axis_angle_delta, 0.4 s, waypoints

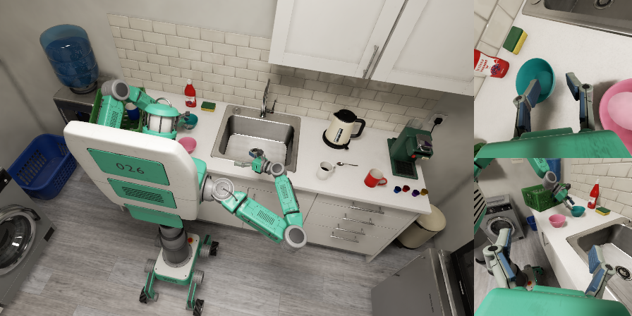R 294 -330 242, 37 90 -23, 86 -43 -28, 116. L 603 65 104, 59 -37 -71, -71 -65 -26, 46. Base. Camera -701 -441 1467, 62 9 -78, 20 -98 5

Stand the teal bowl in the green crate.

right position: 0.0 0.0 0.0
left position: 1.6 -0.4 -3.3
base: 0.0 0.0 0.0
